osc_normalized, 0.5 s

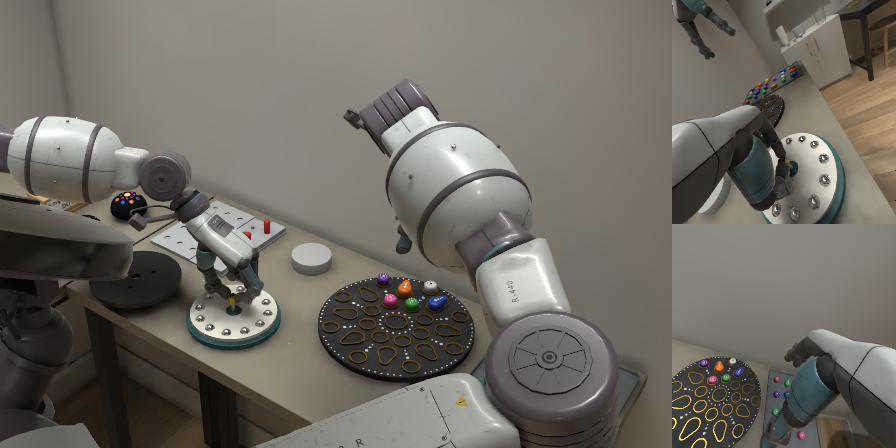R 791 27 279, 0 0 -100, 100 0 0, 119, tips 21 -14 152, 30 130 154, 6 130 155. L 590 318 47, 5 -8 -100, -50 86 -9, 2, tips 24 -42 133, 27 -72 136, 9 -55 79. Camera 20 -719 962, 51 67 -54, 80 -60 2

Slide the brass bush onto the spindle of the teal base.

[0.000, 0.000, 0.000, 0.000, 0.000, 0.000, -0.95, 0.000, 0.000, 0.000, -0.022, 0.000, 0.000, 0.000, -0.169, -0.028, 0.000, 0.000, -0.018, 0.000, 0.000, 0.000, 1.00, 0.000, 0.000, 0.000, 0.000, 0.000, 0.000, 0.000, 0.000, 0.000]
